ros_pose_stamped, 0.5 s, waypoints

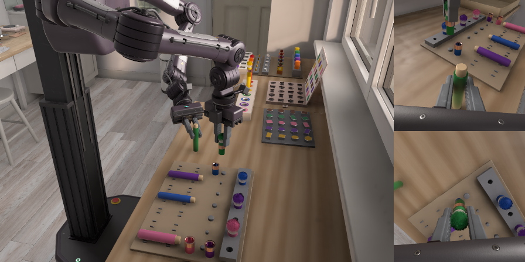R 492 -134 122, 0 0 -100, 86 -51 0, 23. L 385 -29 70, 51 -75 -42, -83 -56 0, 17. Base. Camera 626 -1067 692, -19 85 -50, 98 22 0
right_pose: {position: {x: 0.4919, y: -0.1342, z: 0.1220}, orientation: {x: 0.870, y: 0.493, z: 0.000, w: 0.001}}
right_gripper: {position: 0.0226}
left_pose: {position: {x: 0.3847, y: -0.0290, z: 0.0698}, orientation: {x: 0.746, y: -0.395, z: 0.475, w: 0.251}}
left_gripper: {position: 0.0169}
base: {forward: 0.0000, left: 0.0000, turn_left: 0.000}

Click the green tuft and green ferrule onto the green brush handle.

right_pose: {position: {x: 0.4140, y: -0.0585, z: 0.1637}, orientation: {x: 0.870, y: 0.494, z: -0.002, w: 0.001}}
right_gripper: {position: 0.0000}
left_pose: {position: {x: 0.3846, y: -0.0287, z: 0.0699}, orientation: {x: 0.746, y: -0.395, z: 0.474, w: 0.250}}
left_gripper: {position: 0.0003}
base: {forward: -0.0001, left: 0.0000, turn_left: 0.000}
